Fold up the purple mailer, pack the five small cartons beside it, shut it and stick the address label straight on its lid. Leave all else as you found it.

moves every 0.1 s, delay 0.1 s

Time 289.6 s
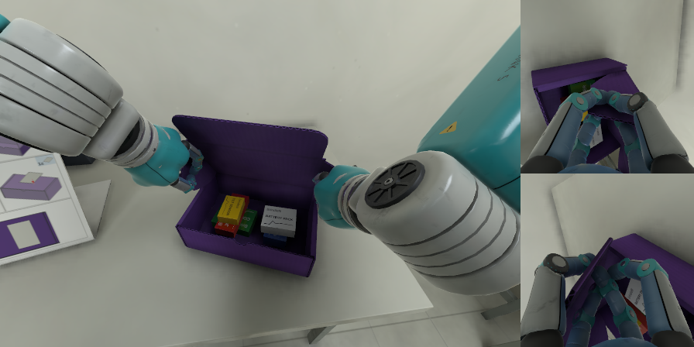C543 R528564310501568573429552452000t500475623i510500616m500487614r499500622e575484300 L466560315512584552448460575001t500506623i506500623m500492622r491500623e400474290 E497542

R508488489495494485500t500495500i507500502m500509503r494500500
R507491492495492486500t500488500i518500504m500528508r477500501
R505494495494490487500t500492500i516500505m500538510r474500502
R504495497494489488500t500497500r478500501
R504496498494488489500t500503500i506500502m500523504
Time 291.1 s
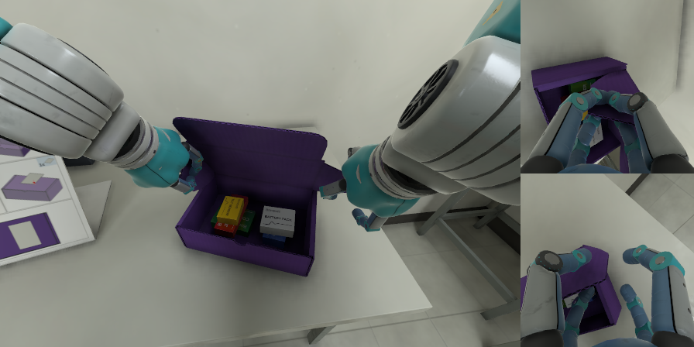C543 R535559304511584553511552415050t500468623i531500623m500531623r469500623e568458302 L466561315512584553448460575001t500506623i506500623m500491622r491500623e400474290 E497542

Li473502479r526502481
Li473502479r526502481
R499499500t500501500 Li473502479r526502481
R497497503499497498500t500505499i494500499m500493499r506500499 Li473502479r526502480
R495495505498493495500t500504500i497500500m500497500r503500500 Li473503479r526503480
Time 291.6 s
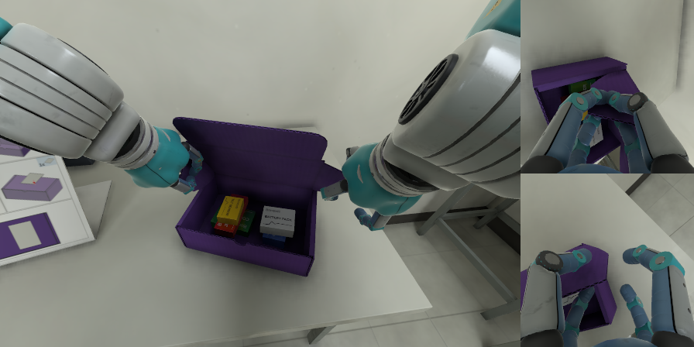C543 R536559304511585552514551415049t500469623i531500623m500531623r469500623e568458302 L466561315512584553448460575001t500506623i506500623m500491622r491500623e400474290 E497542

R494494507498492493500t500504499i495500499m500495499r505500499 Li473503479r526503480
R494495506498492494500t500511496i485500495m500486495r515500495 Li473503479r526503480
R496496503499495496500t500502500i497500500m500497500r503500500 Li473503479m501523483r526503480
Rt500506498i491500497m500491497r509500497 Lt500479485i473503479m501523483r526503480
Rt500495502i507500503m500506503r493500503 Li473503479m501523483r526503480
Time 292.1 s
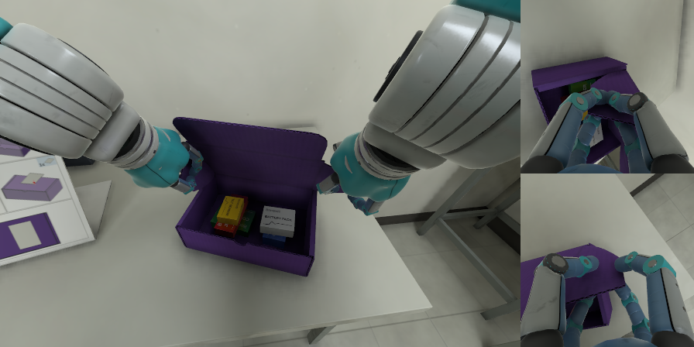C543 R533557307512585551529546416030t500477621i521500621m500521621r479500621e563453301 L466561315512584552448460575001t500506623i506500623m500491622r491500622e400474290 E497542

Rt500500501i501500502m500501502r499500502 Li473503479m501523483r526503480
Rt500501502i500500503m500500503r500500503 Li473503479m501523483r526503480
Ri497500501m500497501r503500501 Li473503479m501523483r526503480
Rt500504500i495500500m500495500r505500500 Li473503479m501523483r526503480
Rt500505500i494500500m500494500r506500500 Li473503479m501523483r526503480
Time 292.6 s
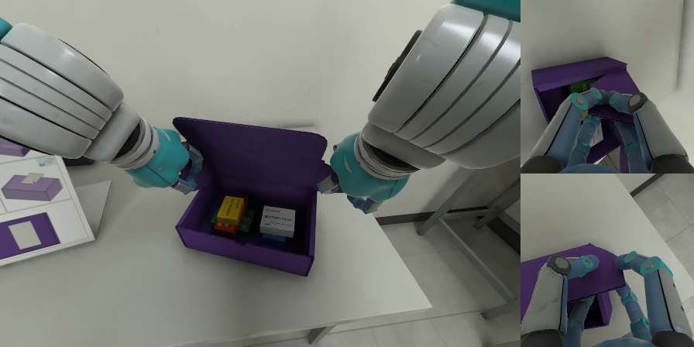C543 R533557307512585551529546416028t500479623i521500623m500520623r479500623e563453301 L466561315512584552448460575001t500506623i506500623m500491622r491500622e400474290 E497542

Rt500505500i495500500m500494500r505500500 Li473503479m501523483r526503480
Rt500504500i495500500m500494500r505500500 Li473503479m501523483r526503480
Rt500505500i494500500m500494500r506500500 Li473503479r526503480
Rt500505500i494500500m500494500r506500500 Li473503479r526504480
Rt500505500i494500499m500494499r506500499 Li473504479r526504480
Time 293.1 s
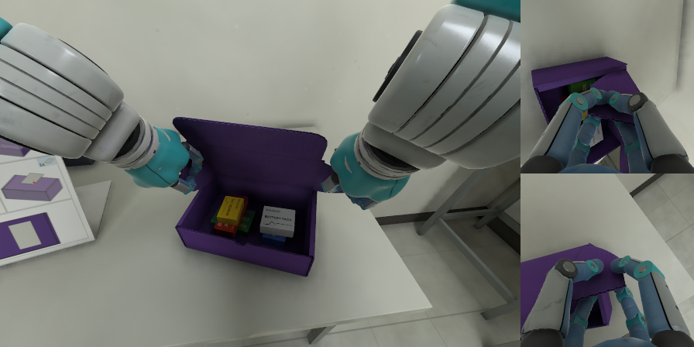C543 R533557307512585551529546416013t500486623i514500624m500512624r487500624e563453301 L466561315512584552448460575001t500506623i506500623m500491622r491500622e400474290 E497542

Rt500505500i499500499m500494499r506500499 Li473504480m501523484r526504481
Rt500505500m500494499r506500499 Li473504480m501523484r526504481
Rt500503498i493500497m500495497r505500497 Li473504479m501523484r526504480
Rt500510493i481500490m500484490r515500490 Li473504479m501523484r526504481
Rt500517488i473500482m500475481r524500482 Li473504479m501523484r526504480
